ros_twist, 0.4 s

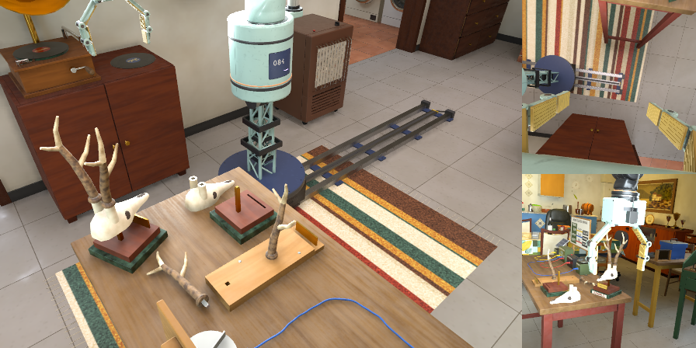R 62 -654 313, 0 0 -100, 0 -100 0, 176. Camera 1366 -1094 746, -63 50 -60, 63 78 -1

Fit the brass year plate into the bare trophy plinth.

twist: {linear: {x: 0.023, y: 0.004, z: -0.005}, angular: {x: 0.00, y: 0.00, z: 0.00}}
gripper: {position: 0.136}
